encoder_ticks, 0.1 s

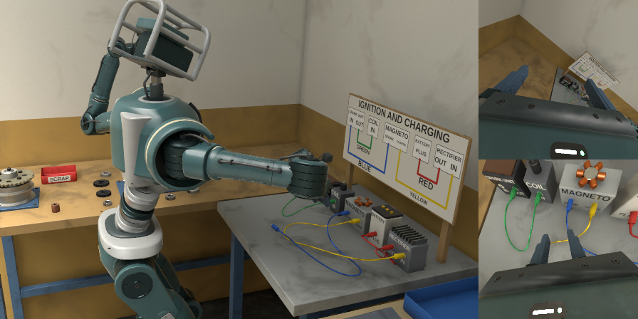R joints 92 46 -104 114 -126 52 56, 518 -114 105, 55 28 -79, 45 -89 0, 34. L joints 124 130 -39 132 123 -87 -143, 172 416 463, 96 -5 -29, 7 -91 41, 110. Torso joints 409. Base. Camera -214 -1315 732, 33 88 -34, 94 -34 3
3090,2570,861,3350,613,2639,2685,34,3462,3528,1606,3552,3451,1060,420,110,409,0,0,2048

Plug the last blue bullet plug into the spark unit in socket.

3104,2624,848,3390,677,2579,2542,34,3462,3528,1606,3552,3451,1060,420,110,409,0,0,2048
